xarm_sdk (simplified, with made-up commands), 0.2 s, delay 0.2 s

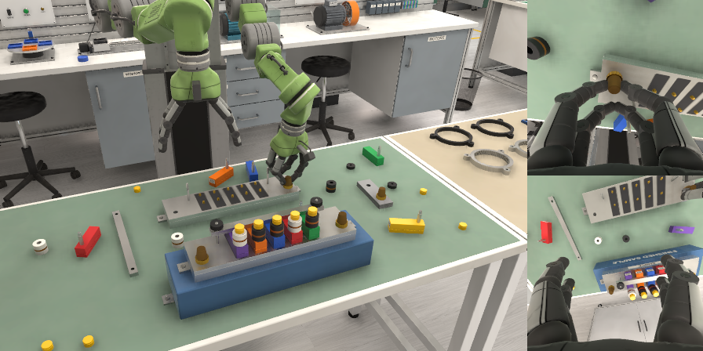R 606 9 269, 0 0 -100, 0 100 0, 126, tips 18 -74 147, 18 74 147, -18 74 147, -18 -74 147. L 438 226 59, -20 -7 -98, 35 -94 0, 13, tips 18 13 146, 18 -16 146, -18 -5 146, -18 5 146. Base. Camera 1433 -18 680, -84 16 -52, 19 98 0
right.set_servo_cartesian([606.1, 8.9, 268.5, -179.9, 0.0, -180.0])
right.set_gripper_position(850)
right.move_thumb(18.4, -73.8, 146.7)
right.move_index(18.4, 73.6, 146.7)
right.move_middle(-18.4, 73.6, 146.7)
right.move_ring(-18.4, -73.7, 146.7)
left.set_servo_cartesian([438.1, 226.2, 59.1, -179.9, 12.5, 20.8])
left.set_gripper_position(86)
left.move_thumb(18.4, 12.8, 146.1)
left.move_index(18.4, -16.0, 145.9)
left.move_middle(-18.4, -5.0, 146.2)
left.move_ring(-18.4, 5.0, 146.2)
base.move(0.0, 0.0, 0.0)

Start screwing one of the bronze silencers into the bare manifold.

right.set_servo_cartesian([606.2, 9.0, 268.5, -179.8, 0.0, -180.0])
left.set_servo_cartesian([437.4, 226.6, 57.1, -179.9, 12.4, 18.3])
left.set_gripper_position(0)
left.move_thumb(18.4, -2.9, 139.2)
left.move_index(18.4, 7.5, 134.5)
left.move_middle(-18.4, 19.8, 132.2)
left.move_ring(-18.4, -19.8, 132.2)
base.move(-0.1, -0.2, 0.0)
